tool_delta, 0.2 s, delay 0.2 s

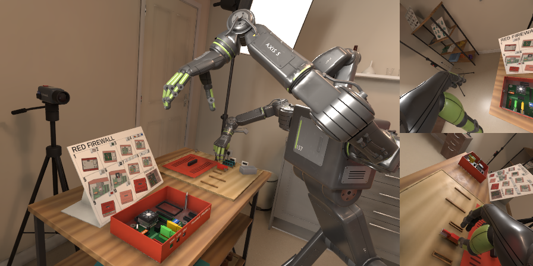R 181 483 1334, -2 100 -3, -51 -4 -86, 20, tips 15 30 124, 24 65 126, 7 65 126, -10 40 66, -21 39 59. L -14 90 618, 0 100 0, 97 0 23, 96, tips 15 12 123, 21 -106 124, 4 -106 125, -13 -107 122, -28 -104 102. Base. Camera 568, 3 25 97, 99 -11 0

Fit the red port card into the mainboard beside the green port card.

R500495514501500500500t500500500i500500500m500500500r500500499l499500500 L499500500 B500500500
